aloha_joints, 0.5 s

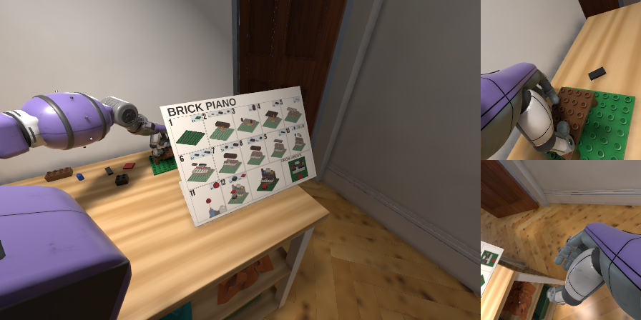R joints 108 74 -37 91 -70 90 -118, 508 -315 271, -14 81 -56, 86 -19 -48, 37, tips 15 21 124, 24 73 125, 6 72 125, -10 40 66. L joints -1 91 29 78 85 -42 15, 512 615 37, 5 0 -100, -93 -37 -4, 19, tips 17 -23 107, 17 -70 108, 6 -44 74, -10 -40 66. Torso joints 261. Base. Head 35 35. Camera 201 50 400, 67 47 -57, 57 -82 0
[-0.024, 1.594, 0.498, 1.359, 1.476, -0.739, 0.261, 0.19, 0.017, -0.023, 0.107, 0.017, -0.070, 0.108, 0.006, -0.044, 0.074, -0.010, -0.040, 0.066, 1.879, 1.287, -0.640, 1.588, -1.220, 1.579, -2.057, 0.38, 0.015, 0.021, 0.124, 0.024, 0.073, 0.125, 0.006, 0.072, 0.125, -0.010, 0.040, 0.066, 0.261, 0.000, 0.000, 0.000, 0.609, 0.611]

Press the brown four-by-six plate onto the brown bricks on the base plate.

[-0.021, 1.594, 0.497, 1.351, 1.484, -0.741, 0.250, 0.09, 0.017, -0.029, 0.107, 0.018, -0.060, 0.108, 0.006, -0.044, 0.074, -0.010, -0.040, 0.066, 1.879, 1.287, -0.640, 1.588, -1.220, 1.579, -2.057, 0.38, 0.015, 0.020, 0.124, 0.024, 0.072, 0.126, 0.007, 0.073, 0.125, -0.010, 0.040, 0.066, 0.261, 0.000, 0.000, 0.000, 0.606, 0.611]
